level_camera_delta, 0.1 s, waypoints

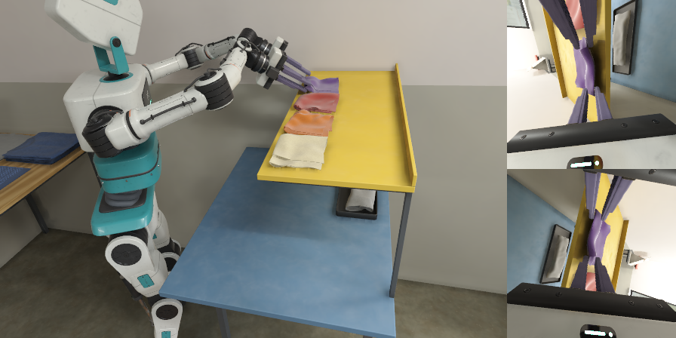R 146 430 1241, 83 55 13, 56 -83 -8, 17. L 161 430 1355, 81 56 -14, -56 83 8, 17. Base. Camera 841, -4 52 85, 100 9 0

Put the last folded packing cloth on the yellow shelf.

R495497500500499500500 L495497500500499500500 B500500500
